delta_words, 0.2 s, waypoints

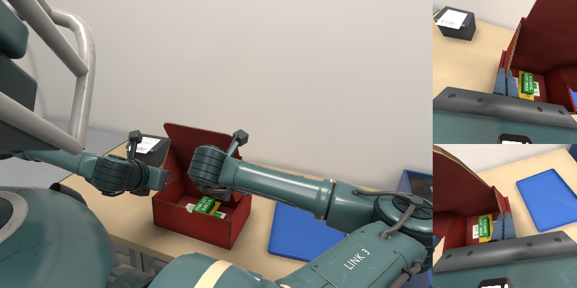R 55 404 611, 30 64 70, 92 0 -40, 2. L -127 427 677, 33 52 79, 92 -1 -38, 2. Base. Camera 561, 1 44 90, 100 -2 0

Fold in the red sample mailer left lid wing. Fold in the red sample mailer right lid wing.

R down 1 tipaway 0 open 12 L down 2 tipnear 1 close 2 B500500500
